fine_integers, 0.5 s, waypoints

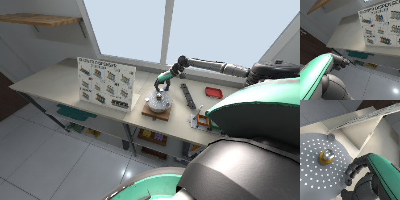R 480 -397 111, -1 -1 -100, 60 80 -1, 32, tips 14 24 125, 24 71 125, 7 71 125, -10 41 63, -22 40 58. L 380 196 391, 0 0 -100, -100 0 0, 96, tips 15 12 123, 21 -106 124, 4 -106 125, -13 -107 122, -28 -104 102. Base. Head -32 45. Camera 82 -43 556, 58 -37 -72, -53 -85 2
47954,-39672,11061,-9884,-29795,177,3234,1439,2353,12468,2358,7090,12485,656,7084,12519,-966,4098,6291,-2151,3955,5804,38012,19608,39116,22210,-22210,8,9600,1511,1200,12309,2106,-10570,12422,399,-10625,12528,-1252,-10686,12156,-2814,-10441,10219,0,0,0,-5565,7848

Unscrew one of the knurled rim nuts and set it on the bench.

47890,-39396,11061,-20854,-23513,7,3210,1460,2365,12473,2407,7168,12486,654,7075,12523,-967,4101,6481,-2116,3940,5863,38023,19627,39127,22214,-22205,-21,9600,1511,1200,12309,2106,-10570,12422,399,-10625,12528,-1252,-10686,12156,-2814,-10441,10220,-55,-30,6,-5570,7841
